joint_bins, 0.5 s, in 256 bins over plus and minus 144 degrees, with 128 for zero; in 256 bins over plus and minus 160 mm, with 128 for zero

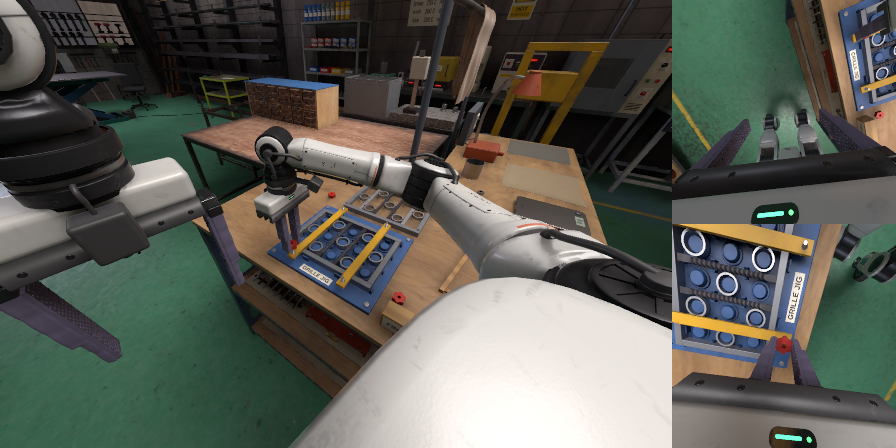R joints 75 43 -68 85 -102 101 -156, 527 -267 928, 0 0 -100, -26 96 0, 27. L joints 114 10 -87 94 114 -95 86, 371 -22 1093, 0 0 -100, 0 -100 0, 128. Torso joints 363. Base. Head -43 39. Camera 132 -59 1343, 57 -53 -63, -68 -73 0

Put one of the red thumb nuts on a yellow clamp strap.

127 128 127 128 128 127 119 1 128 128 128 128 128 128 128 255 128 128 128 128 128 128
